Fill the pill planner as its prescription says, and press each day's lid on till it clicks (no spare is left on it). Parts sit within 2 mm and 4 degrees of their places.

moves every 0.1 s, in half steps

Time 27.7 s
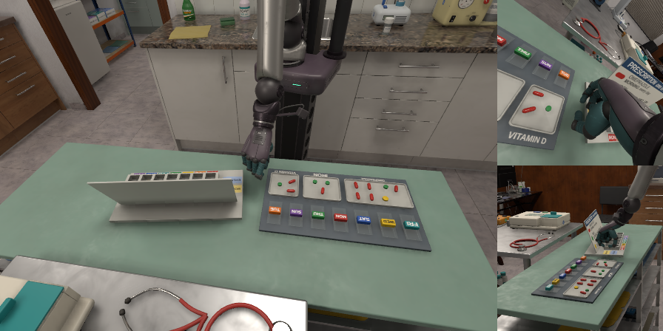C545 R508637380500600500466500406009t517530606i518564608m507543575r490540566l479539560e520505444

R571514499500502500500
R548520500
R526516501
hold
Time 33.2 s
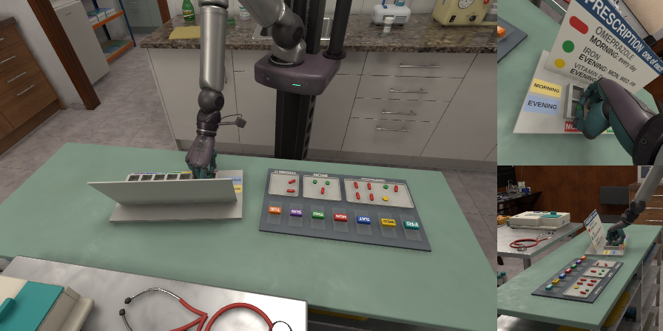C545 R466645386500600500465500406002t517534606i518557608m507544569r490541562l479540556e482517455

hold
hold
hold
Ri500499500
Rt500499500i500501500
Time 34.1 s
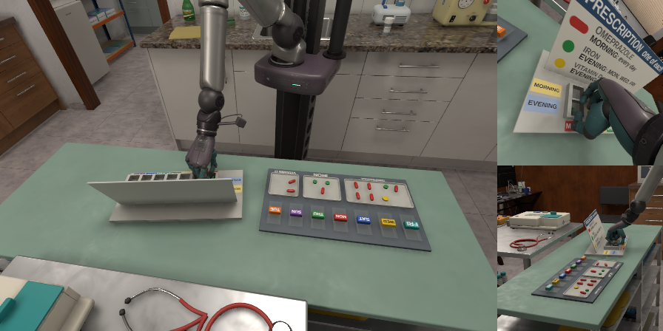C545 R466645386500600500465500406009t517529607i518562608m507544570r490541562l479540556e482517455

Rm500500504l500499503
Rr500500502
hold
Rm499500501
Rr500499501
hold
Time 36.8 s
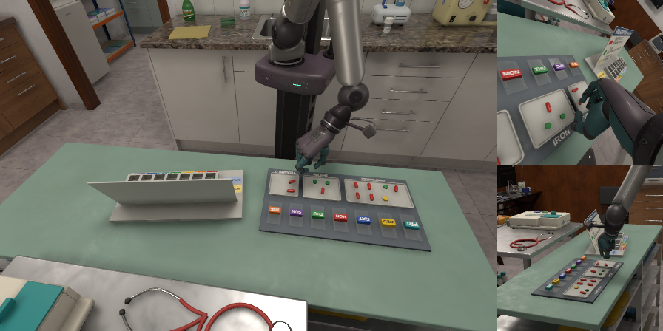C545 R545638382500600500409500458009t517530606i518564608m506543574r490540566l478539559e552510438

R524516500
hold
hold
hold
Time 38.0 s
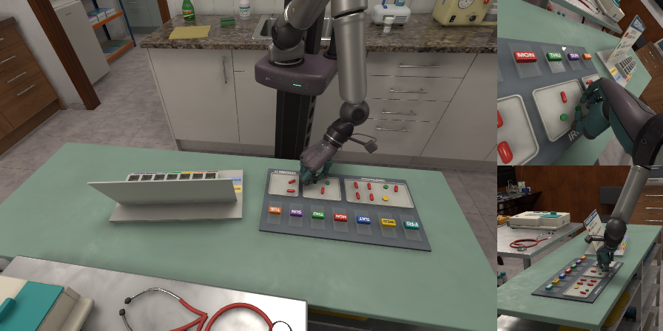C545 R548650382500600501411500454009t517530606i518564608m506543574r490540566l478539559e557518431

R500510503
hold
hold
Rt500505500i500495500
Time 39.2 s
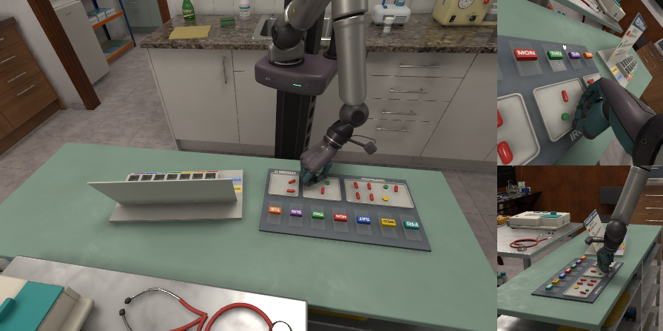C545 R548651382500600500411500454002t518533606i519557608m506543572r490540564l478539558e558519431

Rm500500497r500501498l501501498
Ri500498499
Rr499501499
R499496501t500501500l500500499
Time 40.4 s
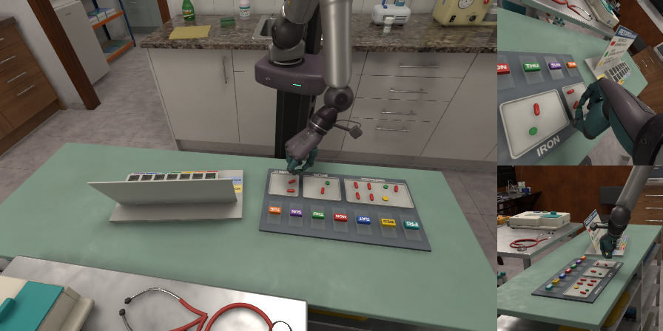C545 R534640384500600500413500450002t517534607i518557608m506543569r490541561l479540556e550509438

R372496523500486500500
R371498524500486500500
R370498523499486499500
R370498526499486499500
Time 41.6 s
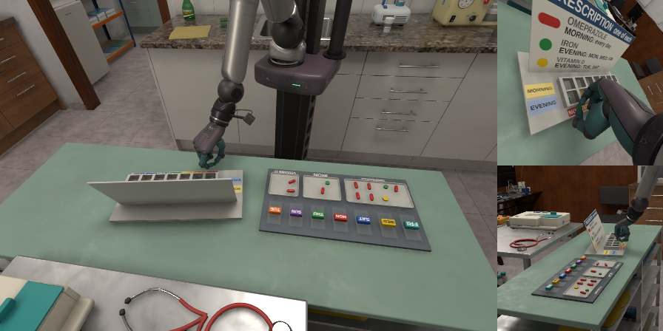C545 R469640394500600500429500429002t517534606i518557608m506543569r490541561l479540556e506508446

R378498490500486500500
R391500472500488500500
R416510459
R441520458
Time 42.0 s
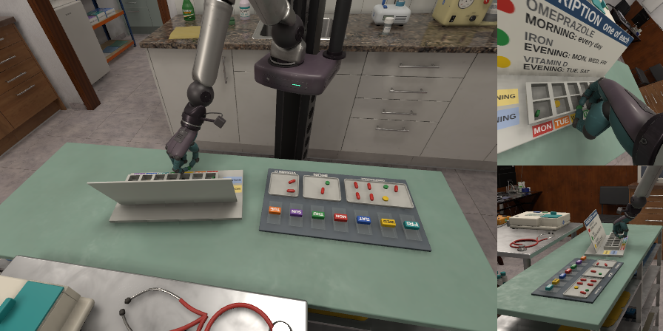C545 R450640391500600501435501424002t517534606i518557608m506543569r490541561l479540556e492513450

R467528471497498500500
R486530485
R497520497
hold
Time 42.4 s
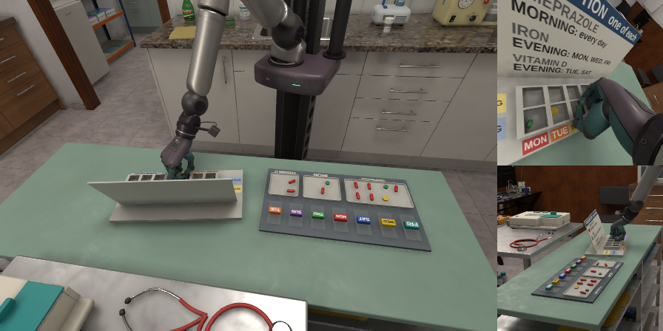C545 R445645386500600500435500424002t517534606i518557608m506543569r490541561l479540556e487518448

hold
R500500503
hold
hold
Rt500501500i500499500
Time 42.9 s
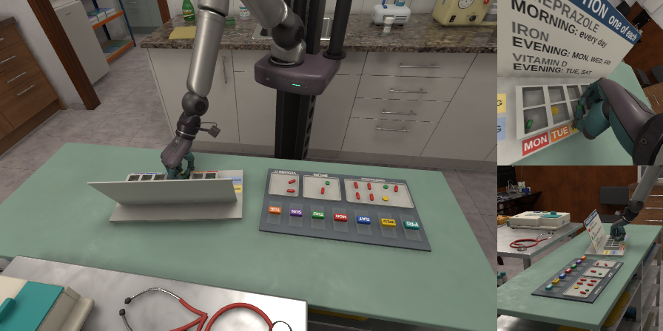C545 R445646387500600500435500424002t517534606i518557608m506543569r490541561l479540556e487519448

Rt500499500i500501500
Rt500496500i500503500
Rt500495500i499506500
Rt500497500i499506500m500500501r500500501l500500501
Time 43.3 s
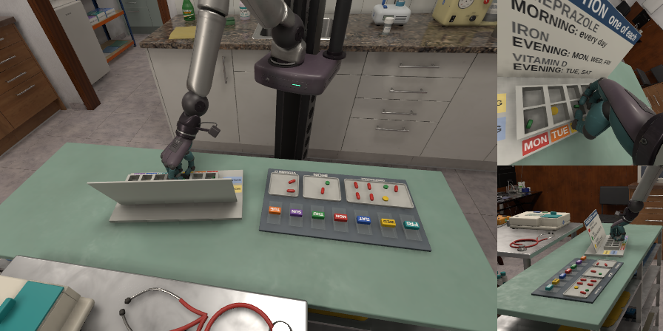C545 R445646387500600500435500424006t517530606i518560608m506543569r490541561l479540556e487519448

Rm500500502r500500502l500500502
Rr500499503l500499503
Rm500500502r500499503
Rm500500502r500500502
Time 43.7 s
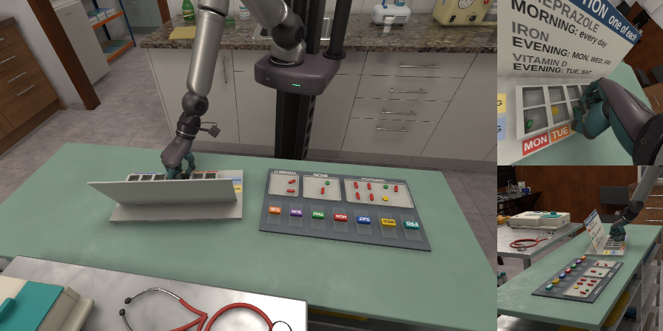C545 R445646387500600500435500424009t517529607i518564608m506543571r490540564l478539558e487519448

Rm500500502r500500502l501500501
Rm500500502
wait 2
R501482501
R504464501
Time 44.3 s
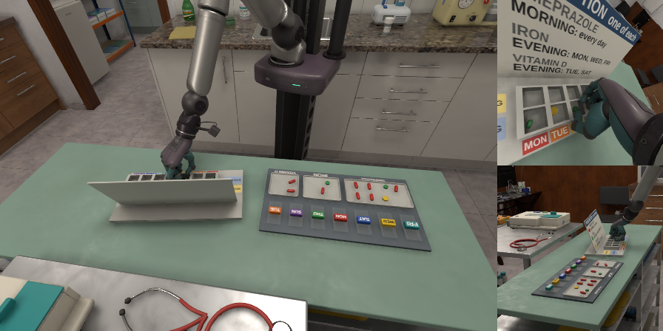C545 R445645387500600500435500424009t517529607i517564608m506543574r490540566l479539559e487518448

R525450499500502500500
R552450499500504500500
R589466496500506500500
R614482495500510500500
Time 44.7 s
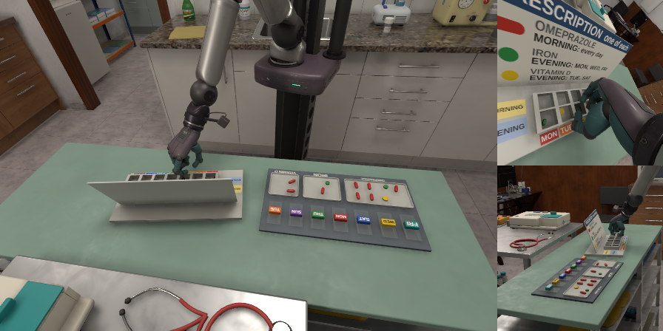C545 R455637386500600499433500426009t517529607i517564608m506543574r490540566l479539559e497511447

R631494494501514501500
R637498494501518501500
R637498494500518500500
R634500497500518500500e675506466
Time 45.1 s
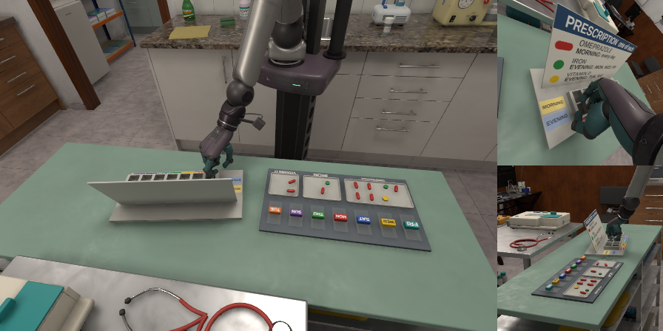C545 R479637384500600500426500433009t517529607i517564608m506543574r490540566l479539559e523509438

R624500496500516500500e680518476
R615500498503514500500
R606500496501514499500
R606498496500512500500
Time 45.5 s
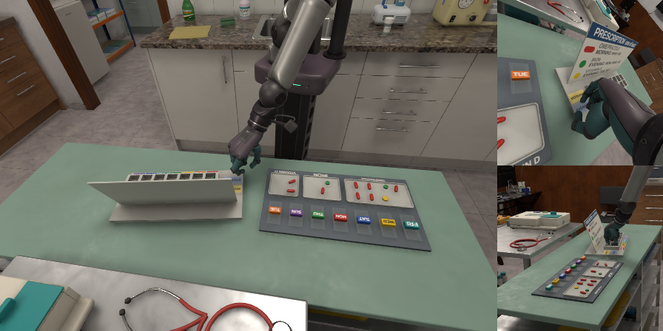C545 R498637384501600500420501440009t517529607i517564608m506543574r490540566l479539559e555513435

R604498494499512501500e717600536
R614496495499514501500e714620560
R623496495500516500500e700634582
R634496494500516500500e674634599
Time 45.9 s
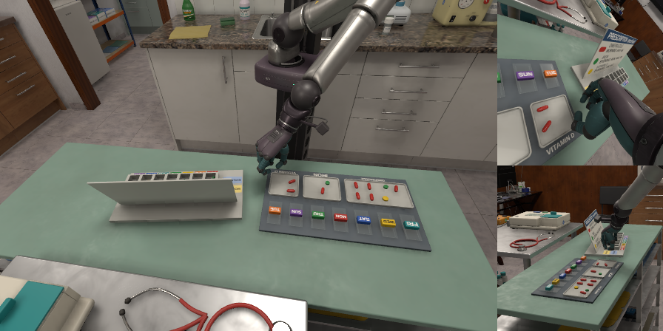C545 R518637382500600500415500447009t517529607i517564608m506543574r490540566l479539559e592532444

R637498494500518500500
R636498495500518500500
R633500495500516500500
R622502496500512500500
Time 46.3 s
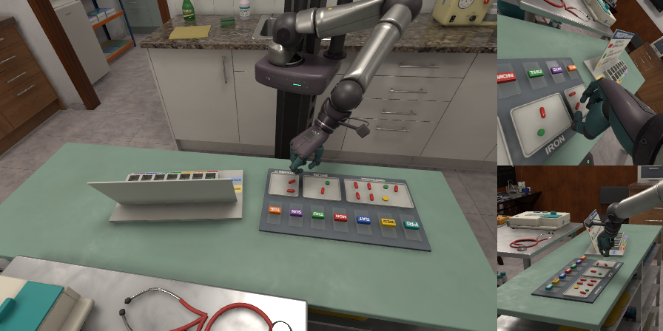C545 R542637381500600500410500456009t517529607i517564608m506543574r490540566l479539559e613551461

R607504497500508500500
R582510498e524542543
R558518498
R533518500
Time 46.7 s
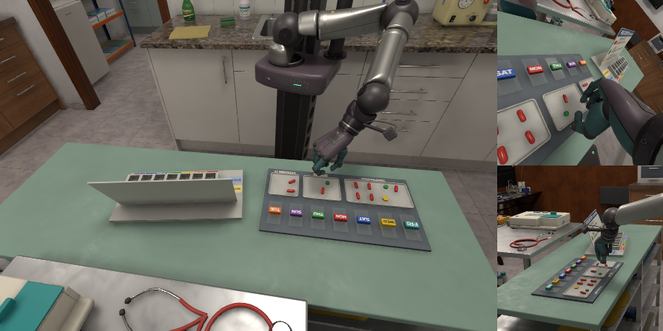C545 R556639380499600500409499458009t517529607i517564608m506543574r490540566l479539559e618559470

R516512501
hold
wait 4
R497500500
hold
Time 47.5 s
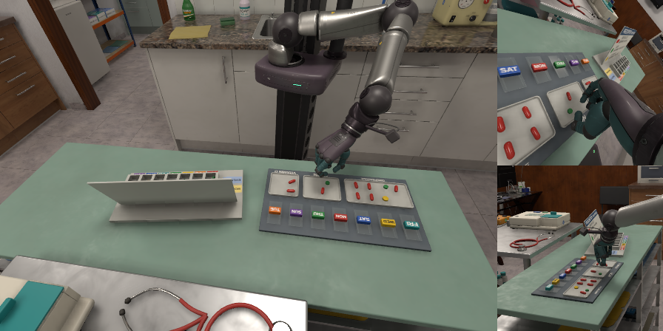C545 R558640380500600500409500458009t517529607i517564608m506543574r490540566l479539559e618560470

R497498500
hold
hold
hold
R499512501
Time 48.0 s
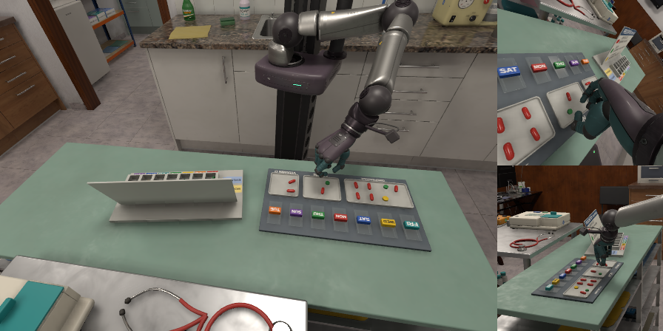C545 R557640380500600500409500458009t517529607i517564608m506543574r490540566l479539559e618560470

R499524501
R499536501
R497540503500502500500
R497540503
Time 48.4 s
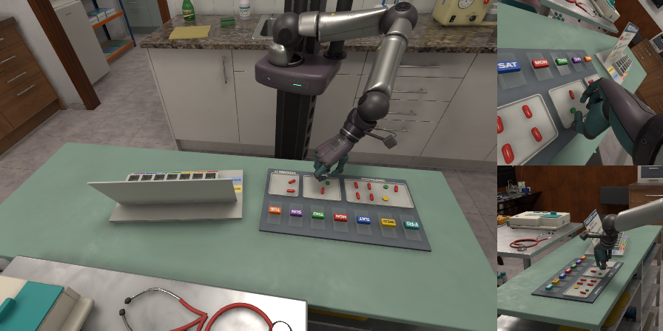C545 R557645380500600500409500458009t517529607i517564608m506543574r490540566l479539559e618563469

R499536501
R499528501
R499520501
hold
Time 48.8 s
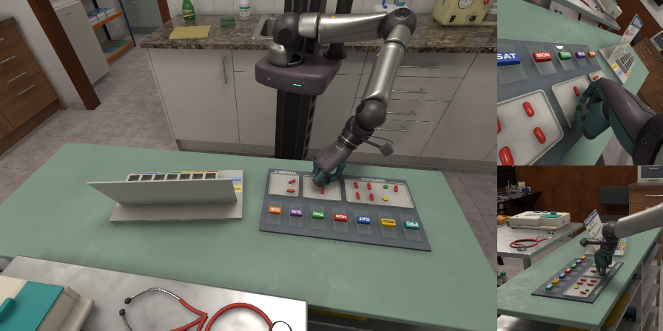C545 R557651380500600500409500459009t517529607i517564608m506543574r490540566l479539559e618566468

R499504501
hold
Rt500505500i501495500
hold
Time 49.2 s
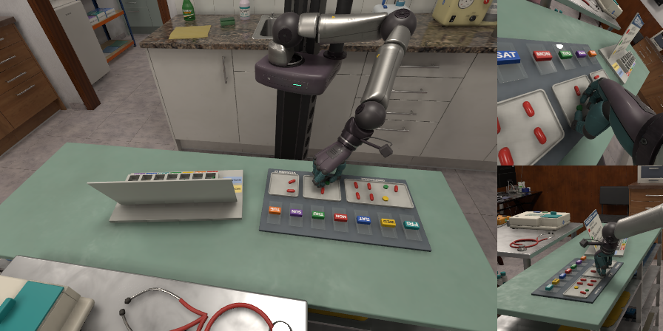C545 R557651380500600500409500459007t517531607i518562608m506543574r490540566l479539559e618566468

Ri501495500
Ri500495500
Ri500495500
Rt500498499i500499499
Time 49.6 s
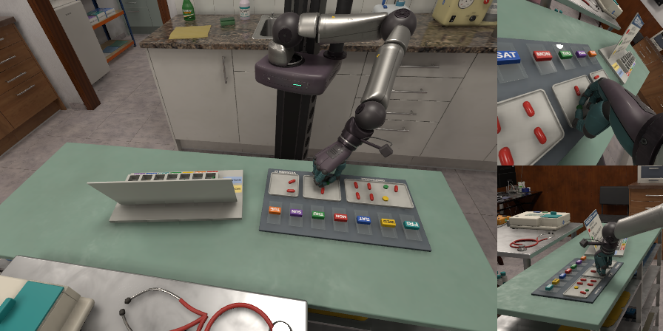C545 R557651380500600500409500459002t517533607i518558609m506543574r490540566l479539559e618566468

Rt500499499i500499499m500501499r500500498l500500499
Rm500500498r500500497l500501498
Rt500503499i500497499m500500497
Rm500500497r500501498l500501498
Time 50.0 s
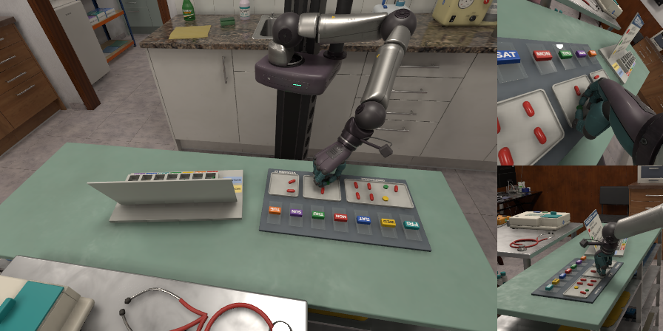C545 R557651380500600500409500459002t517533606i518557608m506543571r490540564l479540557e618566468

Rr500501498
Rt500501500
Rm500500499
hold
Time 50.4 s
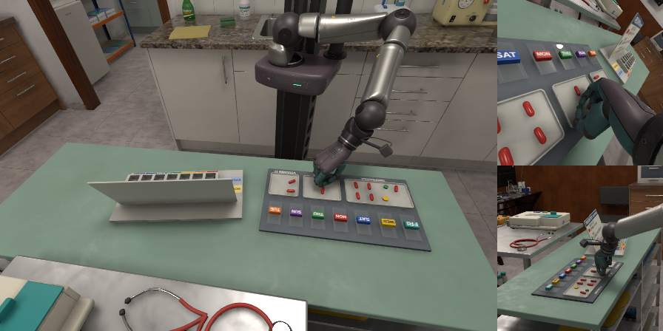C545 R557651380500600500409500459002t517533606i518557608m506544570r490541562l478540556e618566468

R499492501l501500499
R499480501
R496462502e500486506
R490444502t500502499e499472507
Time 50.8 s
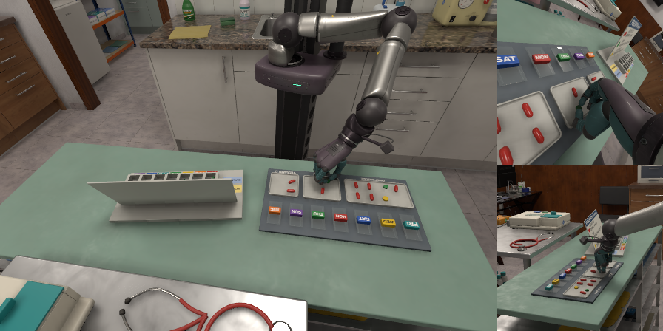C545 R557647380500600500409500459002t517534607i518557608m506543569r490541562l479540555e618565468

R465440506500498500500e493460496
R428452511500496500500e485450478
R393472514500494500500e473444455
R374488518500490500500e458438433
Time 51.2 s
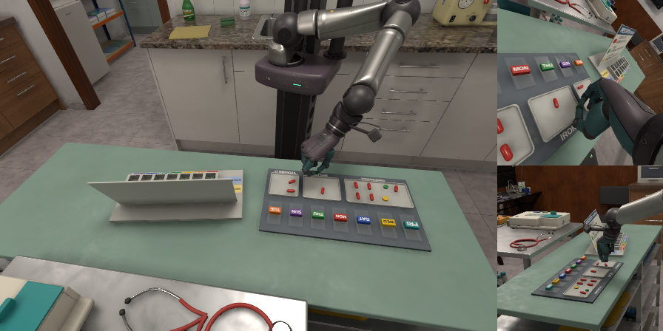C545 R545640382500600500410500457002t517534606i518557608m506543569r490541562l479540555e616556465

R367496520500488500500e442424421
R364498520500486500500e420408410
R364498520500486500500e390390401
R364500520500486500500e348372397
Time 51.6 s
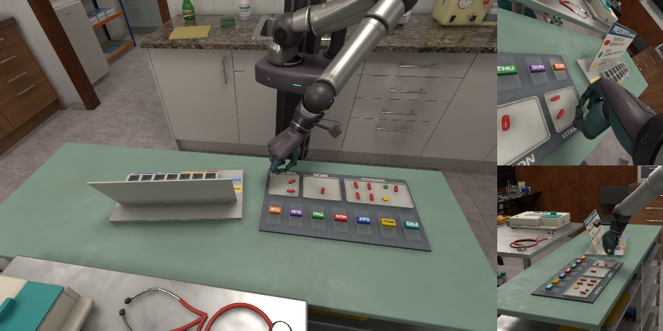C545 R521640385500600501414501449002t517534606i518557608m506543569r490541562l479540555e602541450

R371500521500486500500e315364407
R384500519500488500500e288370428
R395496519499490501500e281390454
R397496516499490501500e283416475
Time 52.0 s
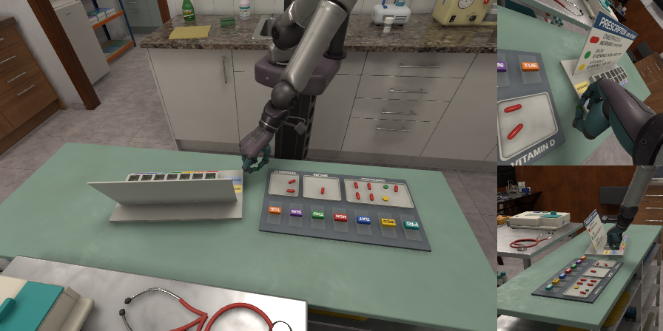C545 R501640388500600501418501443002t517534606i518557608m506543569r490541562l479540555e568518436

R390496517499488501500e298442491
R379496518499486501500e306462504
R371496519499486499500
R365496519499486499500
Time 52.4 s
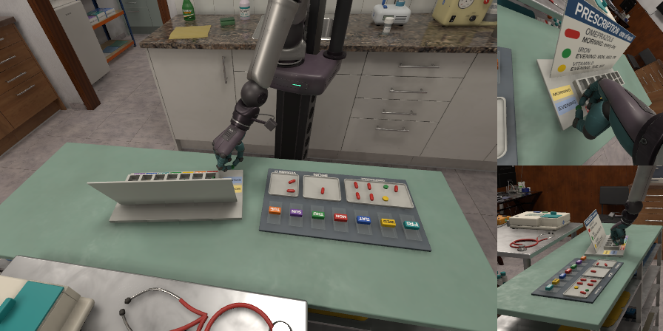C545 R484640390500600501422500438002t517534606i518557608m506543569r490541562l479540555e533510436

R362498522499486499500
R362498522497486500500
R362498522499486501500
R361498518500486500500
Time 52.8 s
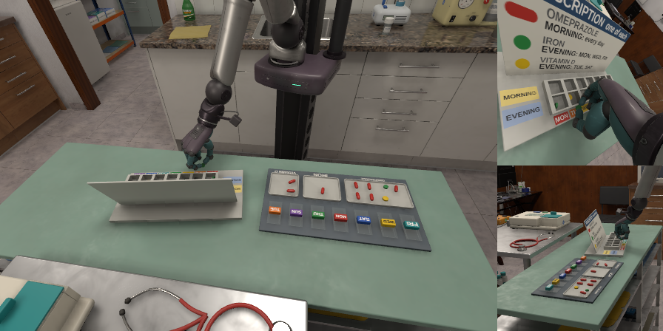C545 R457640394500600500428500430002t517534606i518557608m506543569r490541562l479540555e505510444

R360498512500486500500
R365498500499488499500
R372498484499490499500
R392504468500492500500
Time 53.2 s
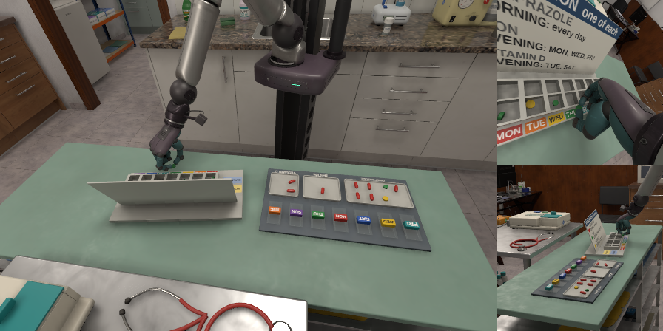C545 R434640393501600500434501425002t517534606i518557608m506543569r490541562l479540555e485515454

R417514458
R448524459499498501500
R475530475
R491528489
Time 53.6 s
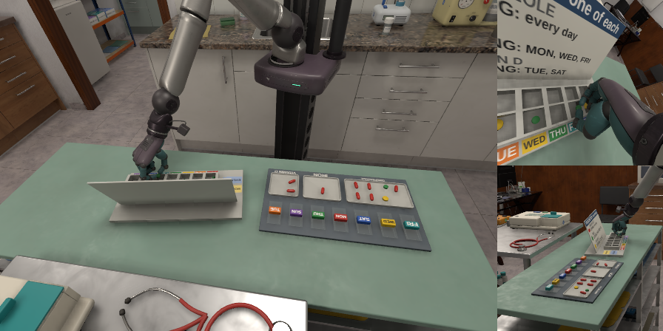C545 R425644387500600500435501424002t517534606i518557608m506543569r490541562l479540555e477524453

R499518499
hold
hold
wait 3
R504498501
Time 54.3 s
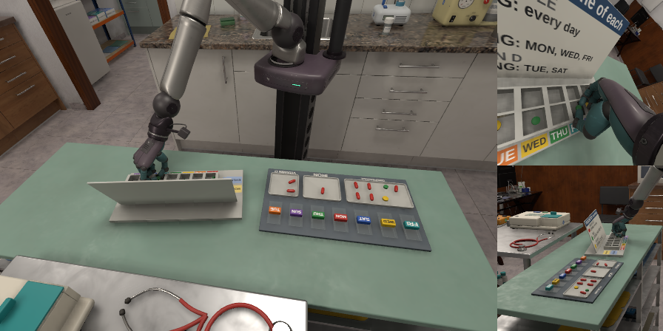C545 R424646386500600500435500424002t517534606i518557608m506543569r490541562l479540555e476526452

hold
R504498501
hold
hold
Rt500501500i500499500
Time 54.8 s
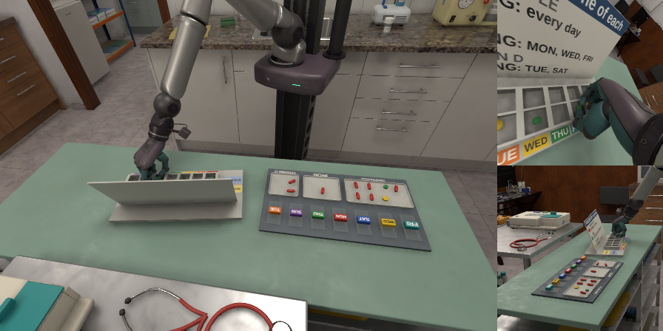C545 R425646386500600500435500424002t517534606i518557608m506543569r490541562l479540555e477525452

Rt500501500i500499500
Rt500498500i500502500
Rt500495501i499504500
Rt500495500i499507500
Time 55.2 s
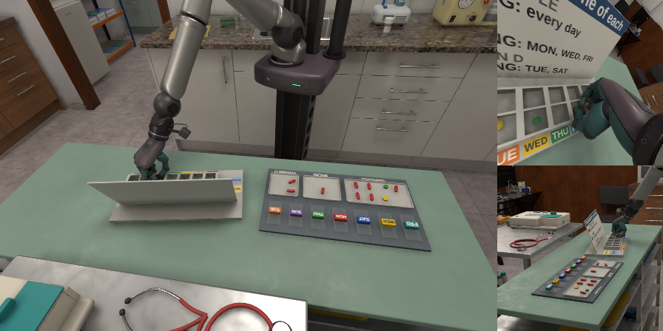C545 R425646386500600500435500424004t517532607i518558608m506543569r490541562l479540555e477525452

Rt500497500m500500502r500500502l500500502
Rt500500499l500499502
Rm500499503r500500502l500499503
Rm500500502r500500502
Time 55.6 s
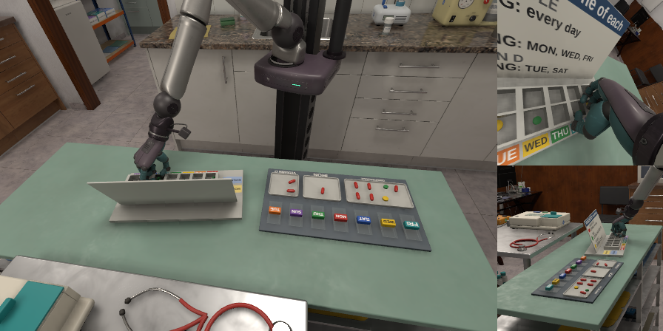C545 R425646386500600500435500424009t517530606i518564608m506543571r490541564l479539558e477525452

Rm500500502l500500502
Rm500501502r500500502
Rr500499501
hold
Rm500500501
R501492501t500501500i500498499
R503476503t501504499i501496498m500500499r500501499l501500499
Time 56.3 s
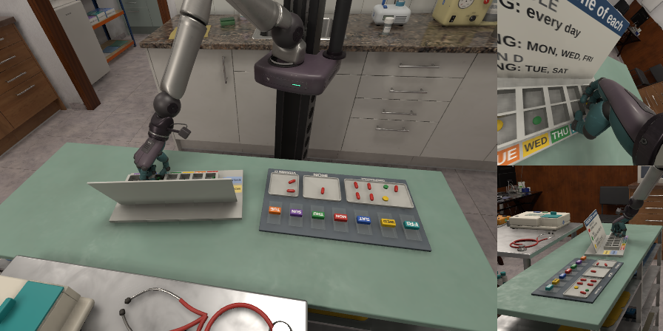C545 R425645386500600500435500424008t517530606i518564608m506543574r490540566l478539559e477525452

R513460501500498500500t500501500i500498499m500501500r500501500l501500500
R533452500500494500500t500503499i500497499m500500499r500500499l500500499
R559456494500486500500t500499501i500501501m500500501r500500501l500500501
R586472491500476500500
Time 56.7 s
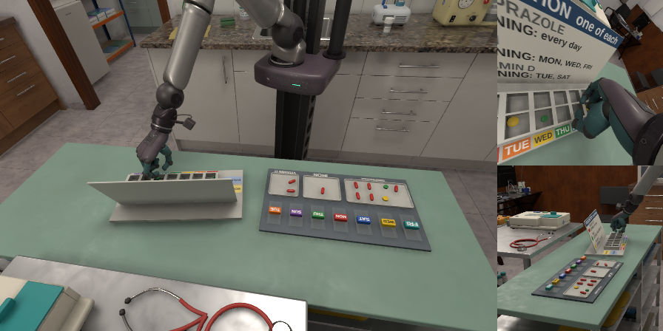C545 R431638386500600500439500421005t518533606i518562607m506543574r490540566l479539559e480520454

R600488490500466500500
R600496490500460500500
R594498491500456500500
R589498491500456500500
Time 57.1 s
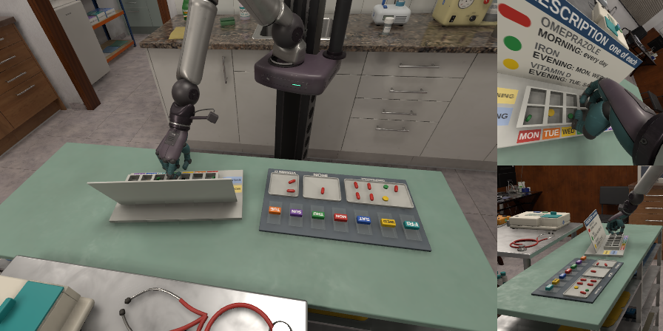C545 R448637384499600500459500409007t518531607i518563608m506543574r490540566l479539560e480516459

R589500491499456499500
R590500492499456499500
R590500492500454497500
R590498492501454499500
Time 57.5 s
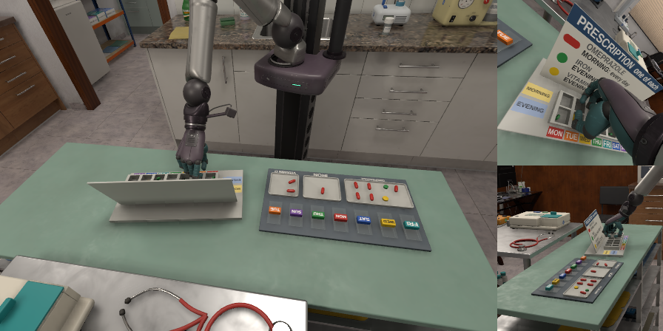C545 R464637382500600500485500401007t518531607i518563608m506543574r490540566l479539560e476518465

R587498492500456500500
R587498492500456500500
R589500491499456499500
R589498491499456499500
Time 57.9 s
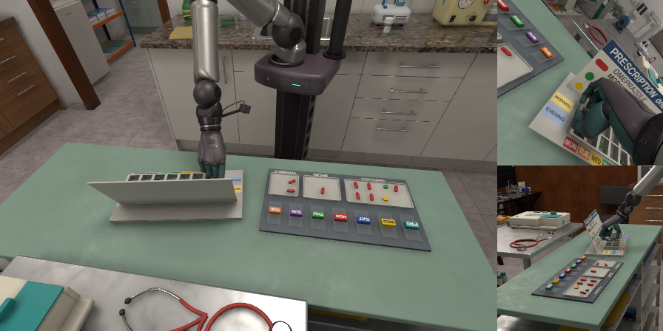C545 R479637380500600500512500401007t518531607i518563608m506543574r490540566l479539560e472520467

R589498491499456499500
R589498491500456500500
R587498492500454500500
R589500491500454500500
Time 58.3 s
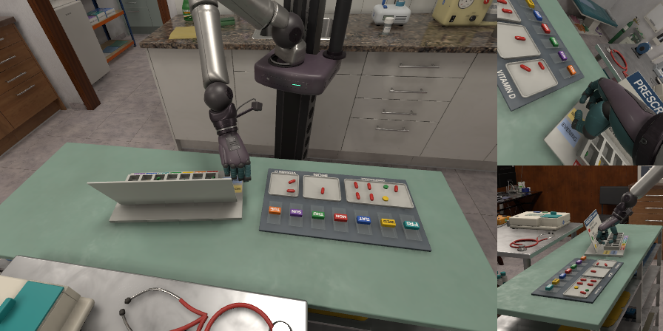C545 R494637378500600500538500407007t518531607i518563608m506543574r490540566l479539560e469525466

R589498491501456499500
R589500491501456499500
R587498492500456500500
R589500494499456499500
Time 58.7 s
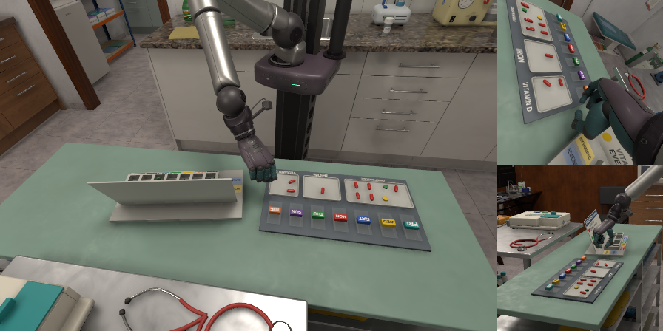C545 R510637376500600500561500421007t518531607i518563608m506543574r490540566l479539560e467530462

R589498491499456499500
R589498491500456500500
R587498492500456500500
R589498494500456500500
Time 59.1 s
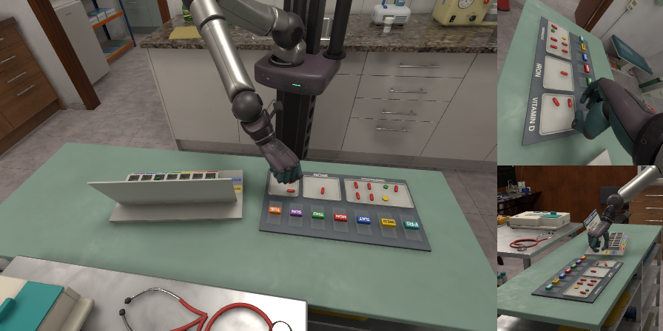C545 R525637374500600500580500440007t518531607i518563608m506543574r490540566l479539560e468535455

R593500492501456499500
R600500490500458500500
R603500490500464500500
R599502492499474499500
